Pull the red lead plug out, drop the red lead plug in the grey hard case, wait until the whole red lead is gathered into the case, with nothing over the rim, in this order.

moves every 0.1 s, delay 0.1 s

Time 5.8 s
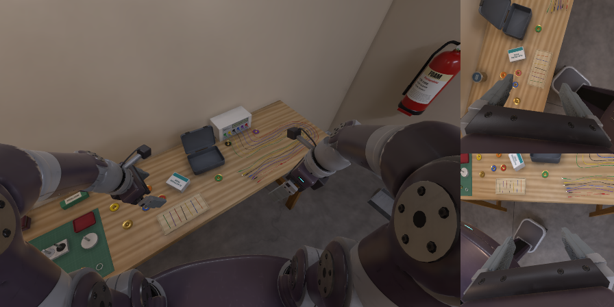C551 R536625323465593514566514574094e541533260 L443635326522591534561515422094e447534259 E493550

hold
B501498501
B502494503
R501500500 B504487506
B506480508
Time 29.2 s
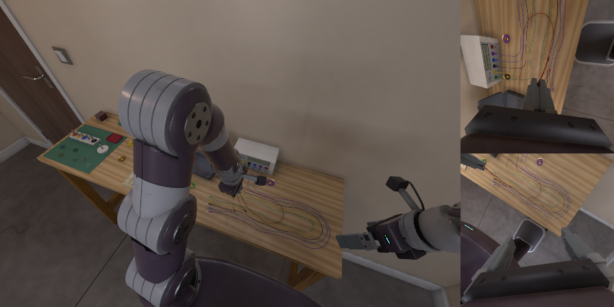C549 R575626295475593529593514535094e550534236 L504651347516596525456529415005e478538299 E521548

L482454522505492499500
L483453522504492499500
L485453522504492500500
L485452522505493500500
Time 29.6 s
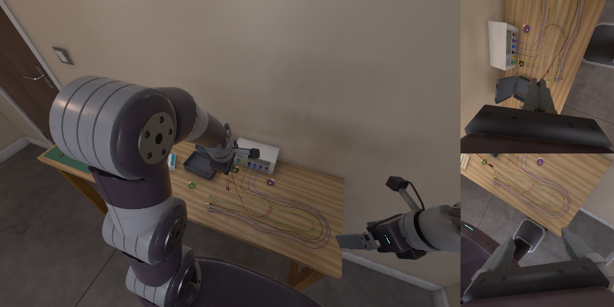C549 R575626295475593529593514535094e550534237 L498631357514593533467536413005e471534287 E521548

L486452521507494499500
L486450520509494498500
L486449520511495498500
L487449519512495498500
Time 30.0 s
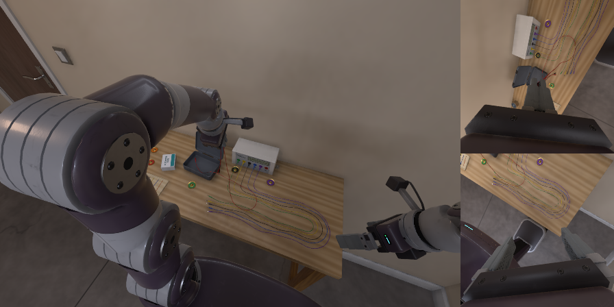C549 R575626295475593529593514535094e550534237 L492610366514588546475548416005e467533278 E521548

L488449519512495498500
L488449518512496498500
L489449517512496497500
L489448516512495497500
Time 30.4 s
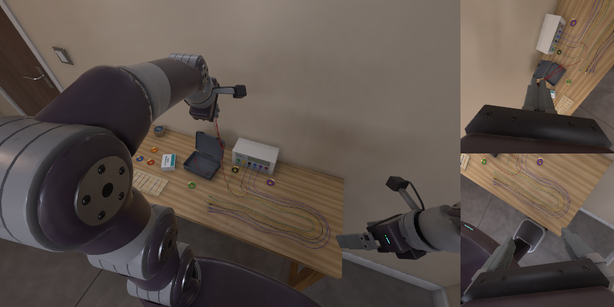C549 R575626295476593529593514535094e550534237 L487588374514578561483562424005e465534272 E521548

L489447514512495498500
L490447513512496498500
L491447512513496497500
L492446510514497497500
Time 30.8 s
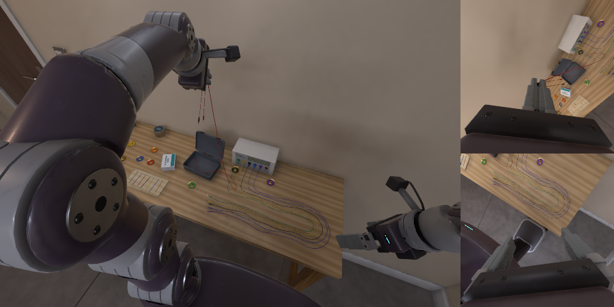C549 R575626295476593529593514535094e550534237 L482565380512565575490576435005e465534269 E521548

L493445508515498498500
L493445507515498499500
L494444506516498498500
L495444504516499498500
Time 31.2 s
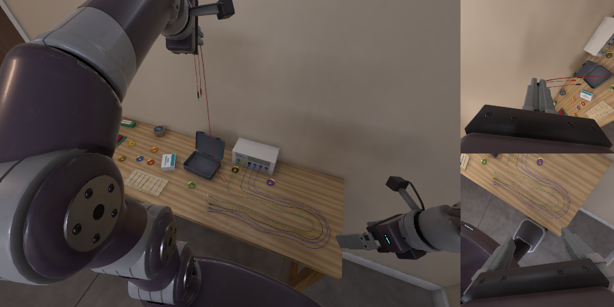C549 R575626295476593529593514535094e550534237 L480540383511547588494588453005e465534268 E521548

L496444503515499498500
L496445502515499498500
L496446502516499498500
L497450501515499499500
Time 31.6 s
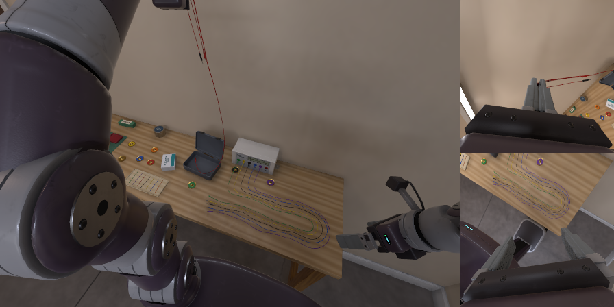C549 R575626295476593529593514535094e550534237 L478517384511526596497596474005e465534269 E521548

L497460501511499499500
L498473501508499499500
L499486501
hold
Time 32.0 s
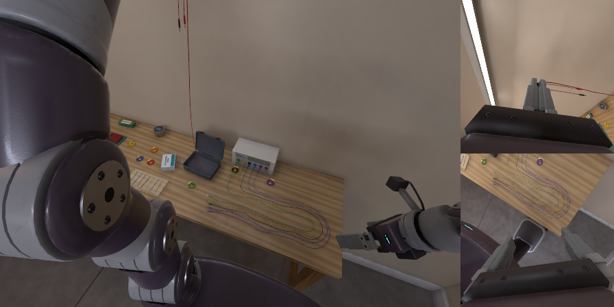C549 R575626295476593529593514535094e550534237 L477504384510515598499599486005e466534271 E521548

hold
hold
hold
hold
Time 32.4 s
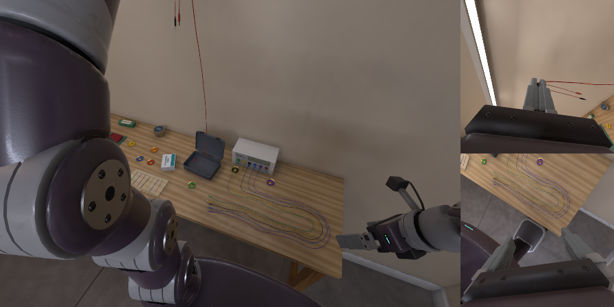C549 R575626295476593529593514535094e550534237 L477504385510514598499599486005e466534271 E521548

hold
L501500500
hold
hold
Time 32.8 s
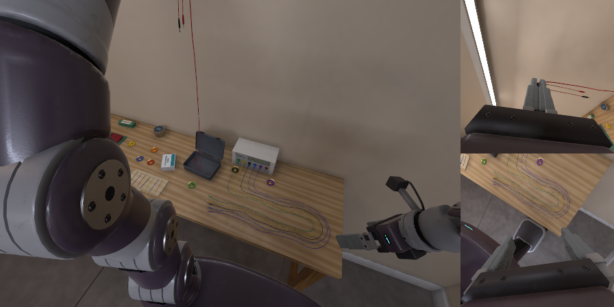C549 R575626295476593529593514535094e550534237 L477504385510514598499599486005e466534271 E521548

hold
hold
hold
hold
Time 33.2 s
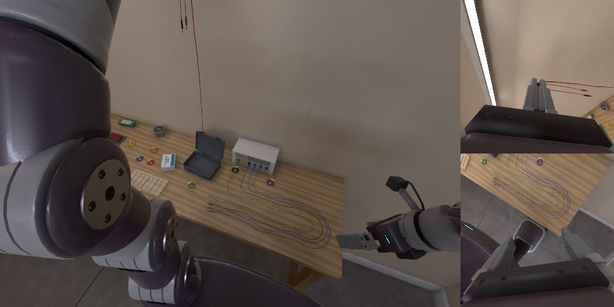C549 R575626295476593529593514535094e550534237 L477504385510515598499599486005e466534271 E521548

hold
hold
hold
hold
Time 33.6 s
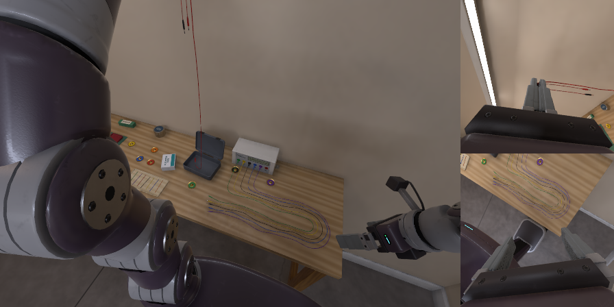C549 R575626295476593529593514535094e550534237 L477504385510515598499599486005e466534271 E521548

hold
hold
hold
hold
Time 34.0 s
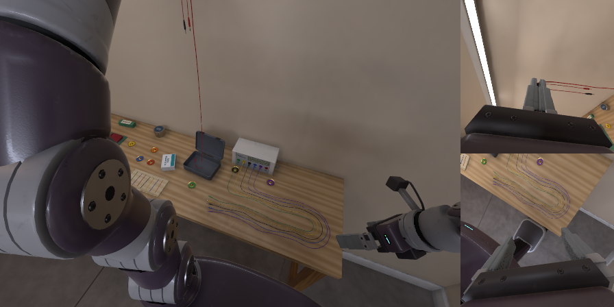C549 R575626295476593529593514535094e550534237 L477504385510515598499599486005e466534271 E521548

hold
hold
hold
hold
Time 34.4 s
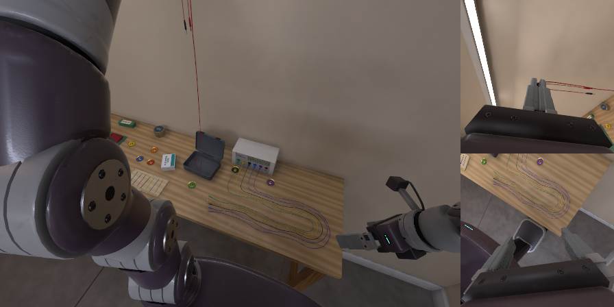C549 R575626295476593529593514535094e550534237 L477504385510515598499599486005e466534271 E521548

hold
hold
hold
hold
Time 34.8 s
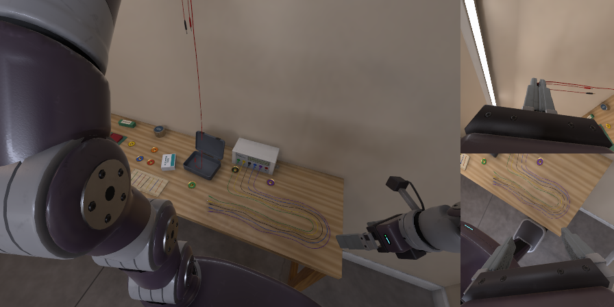C549 R575626295476593529593514535094e550534237 L477504385510515598499599486005e466534271 E521548

hold
hold
hold
hold
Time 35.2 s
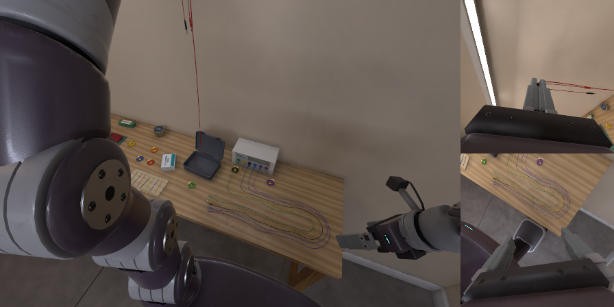C549 R575626295476593529593514535094e550534237 L477504385510515598499599486005e466534271 E521548

hold
hold
hold
hold
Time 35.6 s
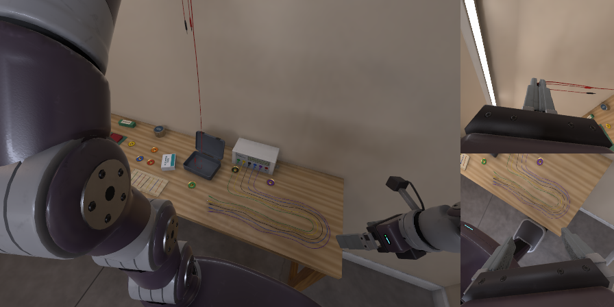C549 R575626295476593529593514535094e550534237 L477504385510515598499599486005e466534271 E521548

hold
hold
hold
hold
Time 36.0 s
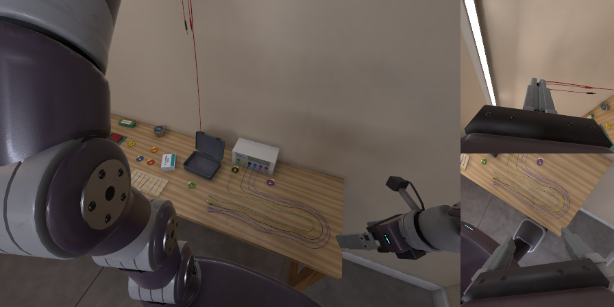C549 R575626295476593529593514535094e550534237 L477504385510515598499599486005e466534271 E521548

hold
hold
hold
hold
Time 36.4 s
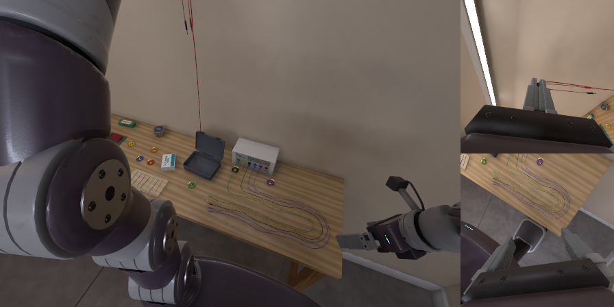C549 R575626295476593529593514535094e550534237 L477504385510515598499599486005e466534271 E521548

hold
hold
hold
hold
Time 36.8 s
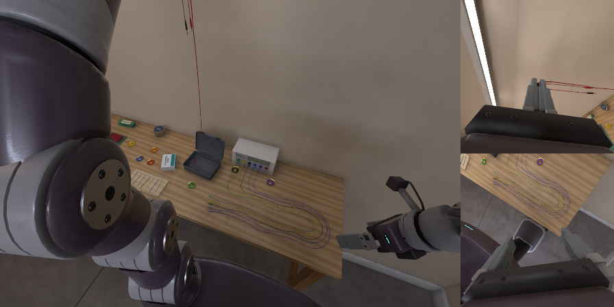C549 R575626295476593529593514535094e550534237 L477504385510515598499599486005e466534271 E521548

hold
hold
hold
hold
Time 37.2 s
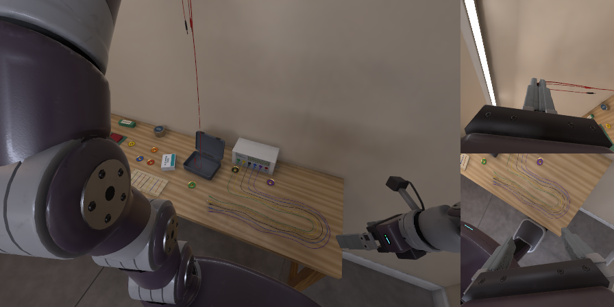C549 R575626295476593529593514535094e550534237 L477504385510515598499599486005e466534271 E521548

hold
hold
hold
hold
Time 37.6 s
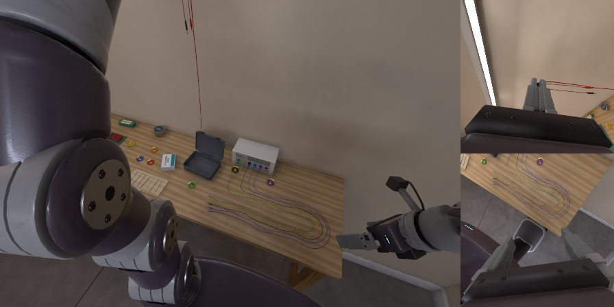C549 R575626295476593529593514535094e550534237 L477504385510515598499599486005e466534271 E521548

hold
hold
hold
hold
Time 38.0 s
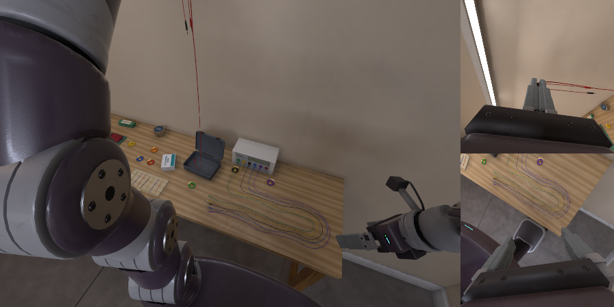C549 R575626295476593529593514535094e550534237 L477504385510515598499599486005e466534271 E521548

hold
hold
hold
hold
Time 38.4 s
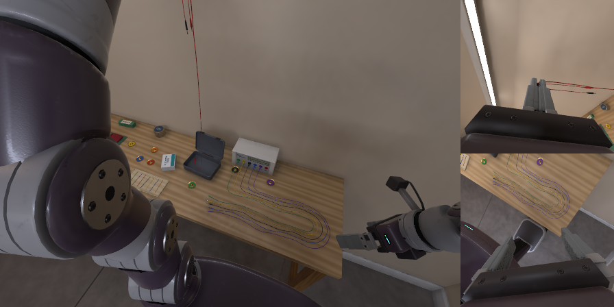C549 R575626295476593529593514535094e550534237 L477504385510515598499599486005e466534271 E521548

hold
L526509504499506500500
L549519510499512500500
L544525522499510500500
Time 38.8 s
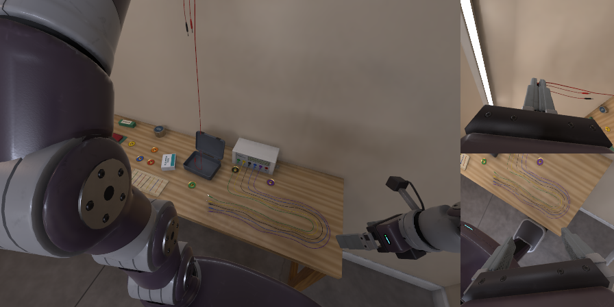C549 R575626295476593529593514535094e550534237 L487508387518515597497599485005e466534273 E521548

L526527532499505500500
L505529539499500500500
L487530544498496501500
L467527549498492501500
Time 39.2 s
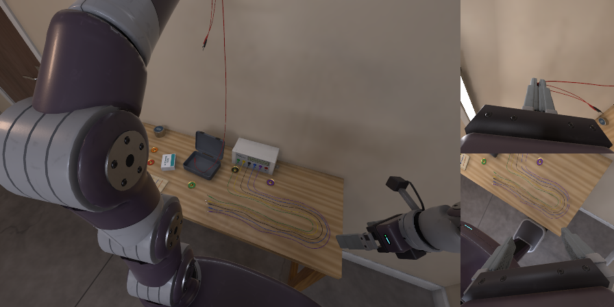C549 R575626295476593529593514535094e550534237 L491521403519519596496598482005e468534284 E521548

L449524552498488500500
L428520551499484500500
L412518544500482500500
L408520526499481500500
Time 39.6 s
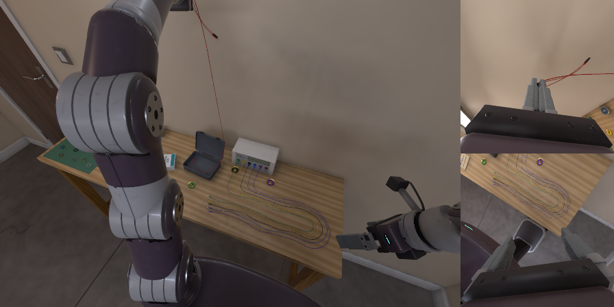C549 R575626295475593529593514535094e550534236 L458532426496522597501598478005e465538302 E521548

L415522506497483500500
L437526486494487499500
L460530471491490499500
L484533462489494498500
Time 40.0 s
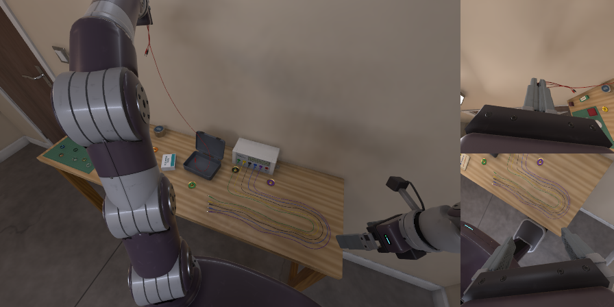C549 R575626295476593529593514535094e550534236 L436543422481530594506596471005e461538301 E521548

L502534459488498498500
L518532455488501498500
L533529451488505498500
L553525448486510498500
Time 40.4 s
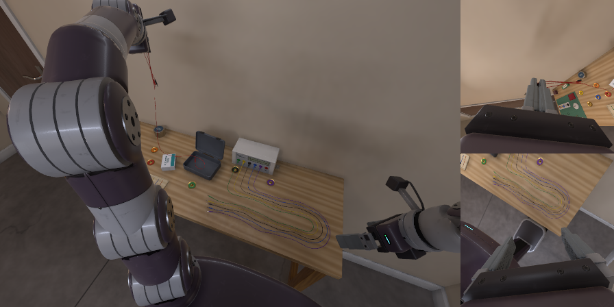C549 R575626295476593528593514535094e550534236 L442557403483544588508590456005e464534284 E521548

L570522448484515498500
L584520457485520498500
L588521472488523499500
L578525492493521500500
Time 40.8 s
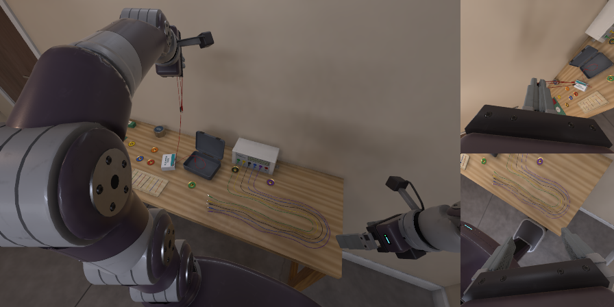C549 R575626295476593529593514535094e550534237 L475566386505561579495580440005e466533272 E521548

L563529510497517499500
L541533524499510499500
L521535532499504499500
L503535537497499499500
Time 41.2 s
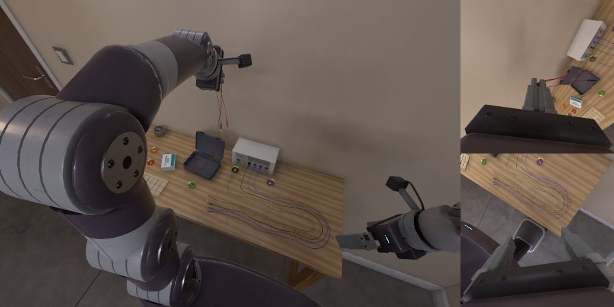C549 R575626295476593529593514535094e550534236 L493580394517564575486577438005e468534284 E521548

L488534539496496500500
L473531543497493501500
L459527546498490501500
L442523546499488500500
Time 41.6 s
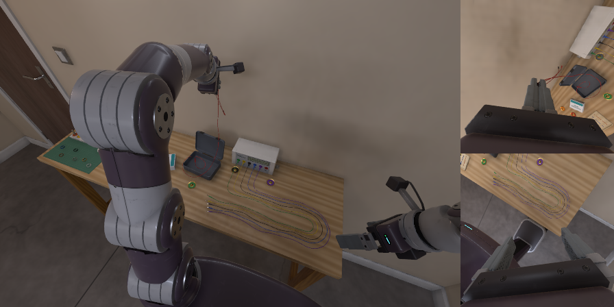C549 R575626295476593529593514535094e550534236 L483593412510568572491573432005e469539304 E521548

L427520543500486500500
L420520532500485501500
L421521517498486501500
L434523499496490501500
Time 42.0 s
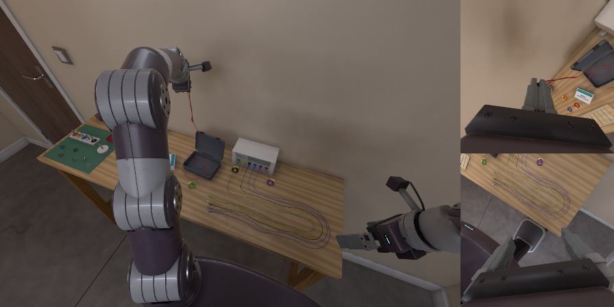C549 R575626295475593529593514535094e550534236 L452603426496571571505571429005e462547318 E521548

L451526485493494500500
L472530476490498500500
L488533470488501499500
L502533468488505499500
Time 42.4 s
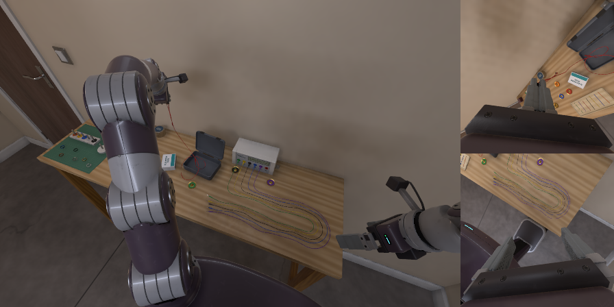C549 R575626295476593529593514535094e550534236 L438617418494580560508561421005e456548319 E521548

L513532466488507499500
L525528464489508500500
L535524462490509500500
L548520462492511500500
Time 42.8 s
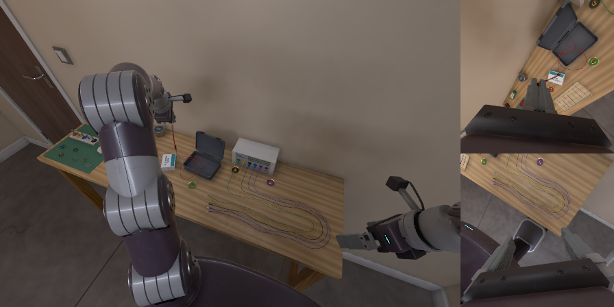C549 R575626295476593528593514535094e550534236 L447630403500588547499548412005e459546316 E521548

L559518464493512500500
L565518472494513500500
L565519482496512500500
L555521496497510500500
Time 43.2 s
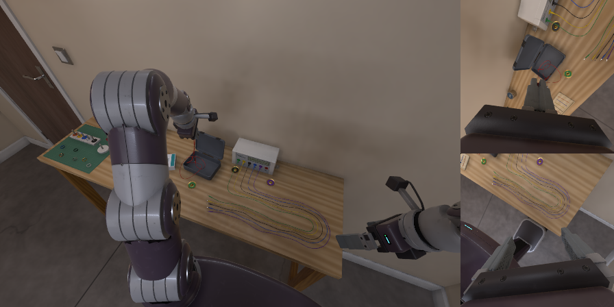C549 R575626295476593529593514535094e550534237 L473638391507592540482540410005e467544313 E521548

L542524509498509499500
L525527518499506499500
L511529523500504499500
L499529525501503499500
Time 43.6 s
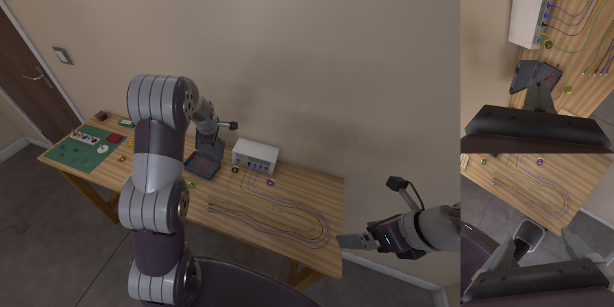C549 R575626295476593529593514535094e550534236 L485652399511593536473537411005e472552324 E521548

L490529525
L481526526502501500500
L474523526
L466518526503500499500
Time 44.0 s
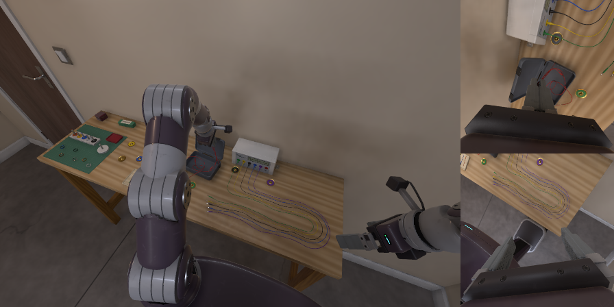C549 R575626295476593529593514535094e550534236 L478662409512593536472538412005e469563336 E521548

L459515526
L454513523
L452513517
L455513509502500501500
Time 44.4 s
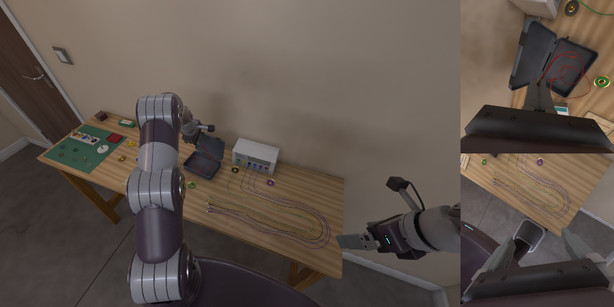C549 R575626295476593529593514535094e550534236 L459669418513592537472539412005e458573342 E521548

L463515500502501501500
L474517492501502501500
L486520487500502500500
L497522485500502500500
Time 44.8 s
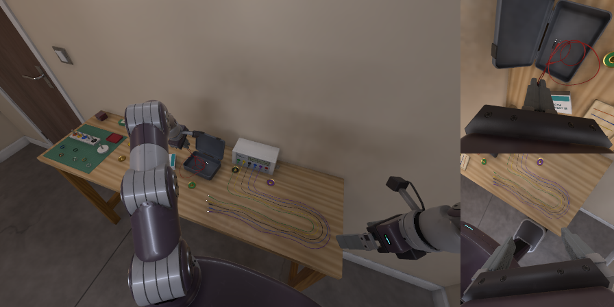C549 R575626295476593529593514535094e550534236 L448677416514592538470540414005e451578344 E521548

L504524484500502500500
L512523483501502500500
L519520482
L526516481500501500500
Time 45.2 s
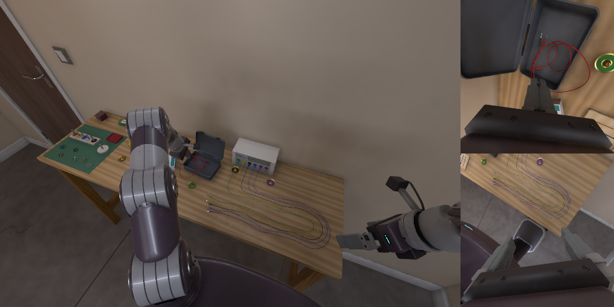C549 R575626295476593528593514535094e550534236 L452688409515591538468541415005e452582344 E521548

L531513482500501500500
L531511485
L527509489
L520509493
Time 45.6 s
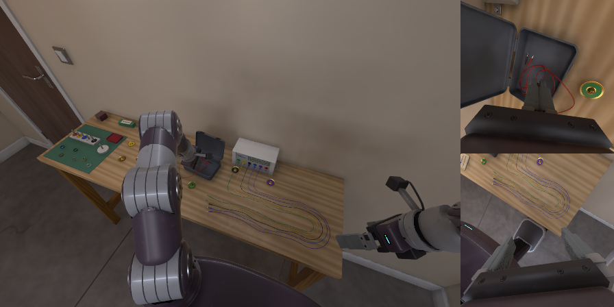C549 R575626295476593528593514535094e550534236 L464693403514591538467541415005e460583342 E521548

L513510496
L506511497
L502511498
hold
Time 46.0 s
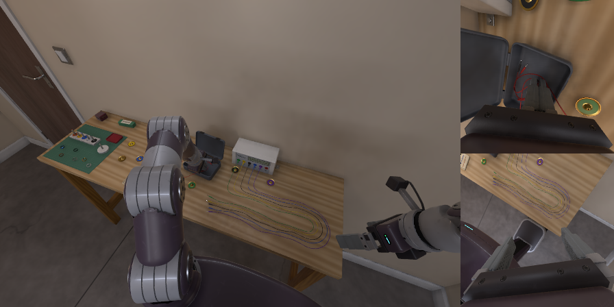C549 R575626295476593529593514535094e550534236 L468698402515591538467541415005e462588342 E521548

L500501499
hold
hold
hold
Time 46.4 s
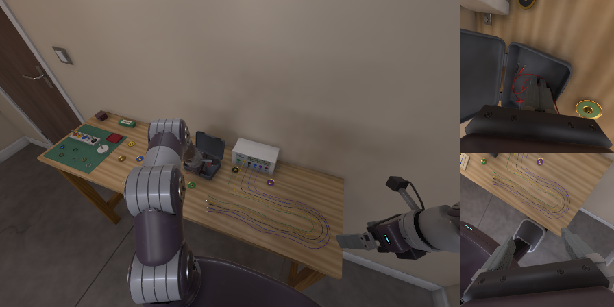C549 R575626295476593529593514535094e550534236 L468699402515591538467541415005e462588343 E521548

hold
L500498498
L500497498
hold
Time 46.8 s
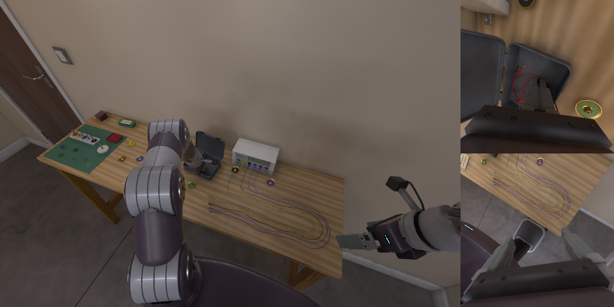C549 R575626295476593529593514535094e550534236 L468699402515591538467541415005e462588342 E521548

hold
hold
hold
hold
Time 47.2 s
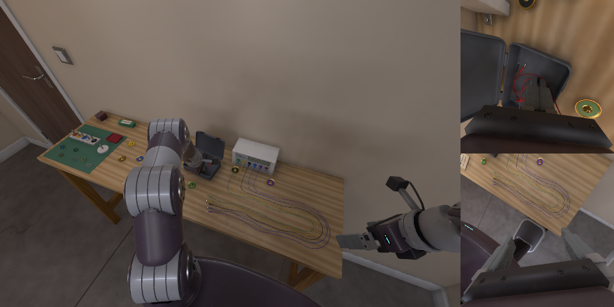C549 R575626295476593529593514535094e550534236 L468699402515591538467541415005e462588342 E521548

hold
hold
hold
hold
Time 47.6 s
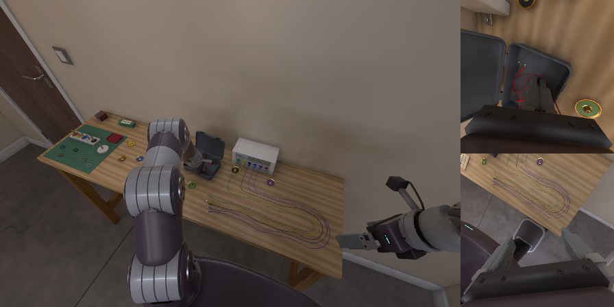C549 R575626295476593529593514535094e550534236 L468699402515591538467541415005e462588342 E521548

hold
L501488499
L503475499500499500500
L504463499499498500500
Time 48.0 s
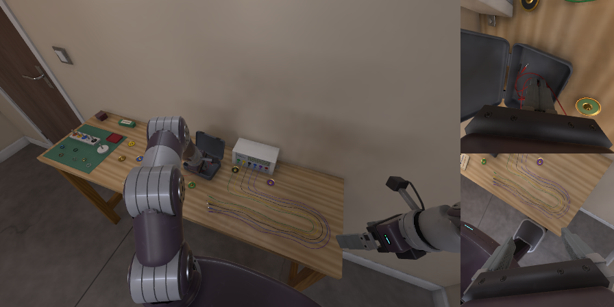C549 R575626295476593528593514535094e550534236 L468694402514591538467541415005e462583341 E521548

L505454499498498500500
L506450498498498500500
L505449498499497501500
L504449497500496500500
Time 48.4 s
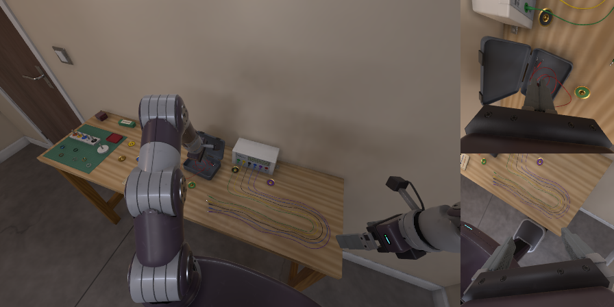C549 R575626295476593529593514535094e550534236 L470673402513592538470540413005e464565337 E521548

L504447497502495499500
L504447497503494499500
L504447496503494499500
L503447496503494499500
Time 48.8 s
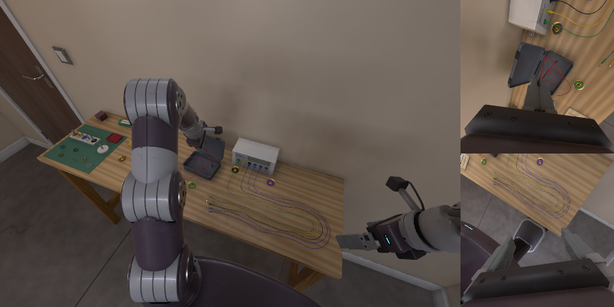C549 R575626295476593528593514535094e550534236 L472647401510590543479545413005e466552325 E521548

L503447496503494499500
L502447496504494499500
L502446496504494499500
L502446496506495499500
